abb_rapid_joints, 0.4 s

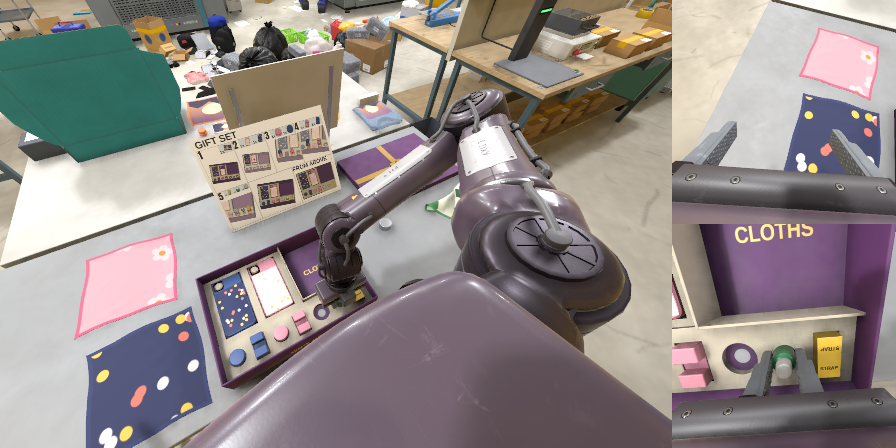R joints 82 58 -121 129 -61 -26 -13, 280 -211 55, 0 1 -100, -21 -98 -1, 26. L joints 1 -2 27 134 65 -107 -88, 411 402 237, 64 0 -77, 0 -100 0, 110. Torso joints 817. Base. Head -41 53. Camera 110 -49 700, 45 -39 -80, -66 -75 0
T_ROB_R: MoveAbsJ [81.6,58.4,-120.5,128.7,-61.2,-26.1,-13.4], vmax, fine, tool0;
T_ROB_R: g_MoveTo 25.8;
T_ROB_L: MoveAbsJ [1.0,-2.3,27.3,133.6,65.4,-106.6,-87.5], vmax, fine, tool0;
T_ROB_L: g_MoveTo 110.0;
Set_torso [817.2];
Set_base [0.0,0.0,0.0];
Set_head [-41.1,53.1];

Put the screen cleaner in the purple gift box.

T_ROB_R: MoveAbsJ [82.9,59.2,-119.8,130.2,-63.0,-25.1,-12.3], vmax, fine, tool0;
T_ROB_R: g_MoveTo 39.9;
